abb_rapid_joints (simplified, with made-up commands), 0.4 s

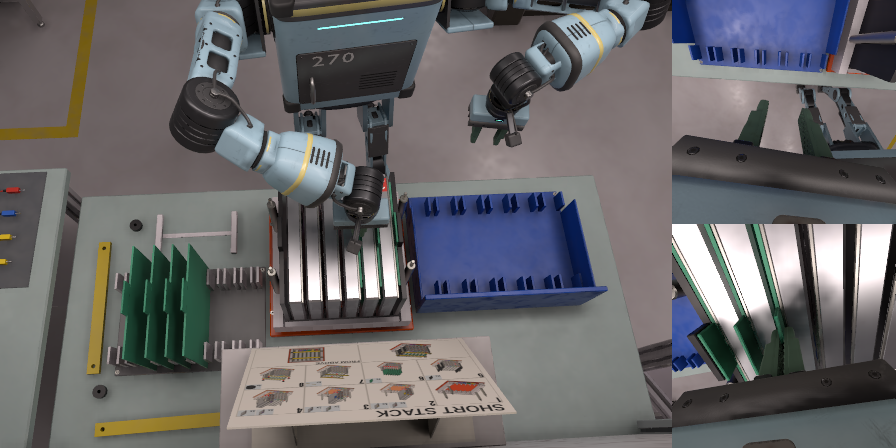R joints 119 14 -122 95 110 -63 77, 441 -51 1018, 0 0 -100, -11 -99 0, 3. L joints 129 62 -112 136 103 -84 55, 300 252 1100, 0 0 -100, -27 -96 -1, 39. Torso joints 512. Base. Camera 845 -177 2119, -36 7 -93, 16 99 1
T_ROB_R: MoveAbsJ [119.4,13.7,-121.8,95.1,109.9,-63.0,77.4], v10, fine, tool0;
T_ROB_R: g_MoveTo 3.4;
T_ROB_L: MoveAbsJ [128.9,61.6,-112.1,136.3,102.9,-83.6,55.5], v10, fine, tool0;
T_ROB_L: g_MoveTo 38.6;
Set_torso [512.5];
Set_base [0.0,0.0,0.0];

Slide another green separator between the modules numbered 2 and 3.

T_ROB_R: MoveAbsJ [119.2,13.6,-121.9,95.0,109.9,-62.9,77.3], v10, fine, tool0;
T_ROB_R: g_MoveTo 14.4;
T_ROB_L: MoveAbsJ [128.8,61.6,-112.2,136.3,102.9,-83.6,55.5], v10, fine, tool0;
Set_base [0.0,0.1,0.0];
